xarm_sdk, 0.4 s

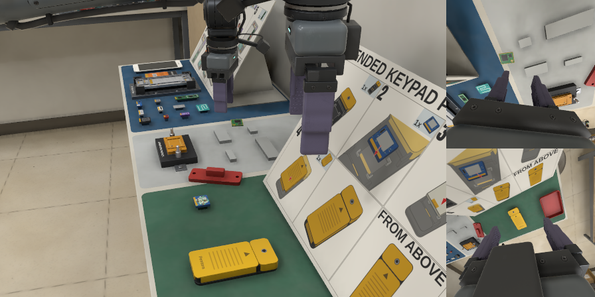R 427 -181 249, 0 0 -100, 0 -100 0, 94. L 318 310 70, 0 0 -100, -23 -97 0, 48. Base. Camera 342 -659 475, -3 88 -48, 100 2 -2
right.set_servo_cartesian([426.5, -181.2, 248.7, -180.0, 0.0, 0.0])
right.set_gripper_position(850)
left.set_servo_cartesian([318.2, 310.1, 69.9, 179.9, 0.1, -13.3])
left.set_gripper_position(433)
base.move(0.0, 0.0, 0.0)

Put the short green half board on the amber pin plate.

right.set_servo_cartesian([426.3, -181.4, 248.7, -180.0, 0.0, 0.0])
left.set_servo_cartesian([345.9, 340.1, 53.6, 180.4, 0.1, 2.6])
base.move(-0.1, 0.3, 0.0)
